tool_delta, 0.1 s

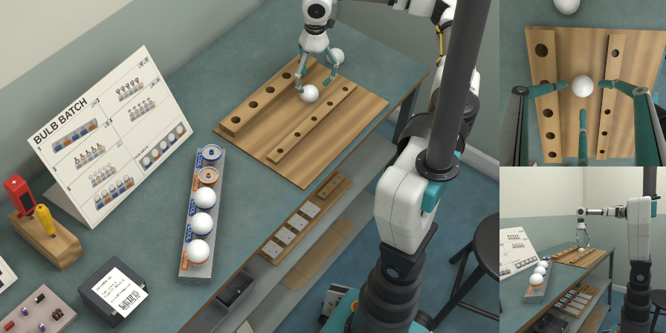R 179 1412 1421, 1 100 0, 37 0 -93, 73, tips 0 -43 199, 37 21 200, -37 22 200. Base. Camera 1488, 0 79 61, 100 0 0

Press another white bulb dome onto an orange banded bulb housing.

R501500511500500500499t500499500i500500500m500500500 B500500500
